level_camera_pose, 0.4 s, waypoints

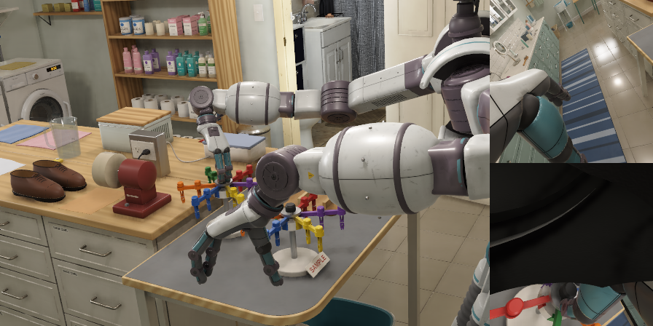R -146 755 1939, -2 100 -2, 24 -1 -97, 34, tips 22 30 153, 34 85 154, 9 86 154. L -69 618 1065, 0 100 0, 94 0 -33, 119, tips 21 14 152, 30 -130 154, 6 -130 154. Base. Camera 952, -3 35 94, 100 9 0
R463689735498600498524499403034t500500500i500500500m500500500 L483654516500600500594500467119t500500500i500500500m500500500 B500500500

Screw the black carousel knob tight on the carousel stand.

R464689735499600499525499403035
